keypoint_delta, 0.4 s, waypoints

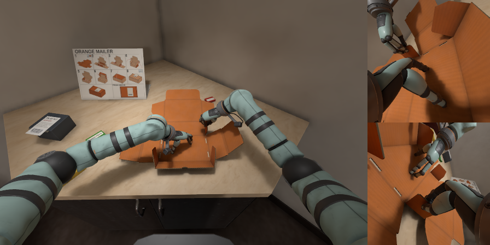R 106 476 476, -2 95 31, -100 -2 -1, 0, tips 12 32 104, 18 42 105, 5 43 104. L -9 530 384, 2 100 1, -84 2 -55, 81, tips 13 9 104, 17 -85 105, 6 -89 104. Base. Head 0 41. Camera 542, 0 70 72, 100 0 0

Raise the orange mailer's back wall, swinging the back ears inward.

R505518452500494516500494516t504522490i497485492m500494497 L500508501500498500492502496t500500500i500497499m498500501 B500500500 E497499
